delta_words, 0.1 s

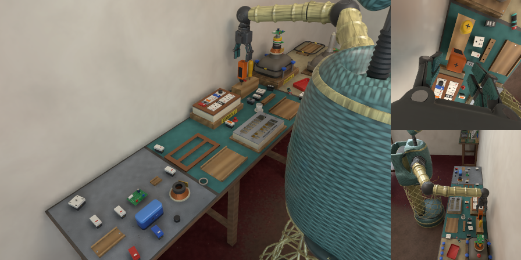R 232 679 1555, 0 100 0, 75 0 -66, 66. Camera 933, -3 61 79, 100 6 0

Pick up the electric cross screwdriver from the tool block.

R right 0
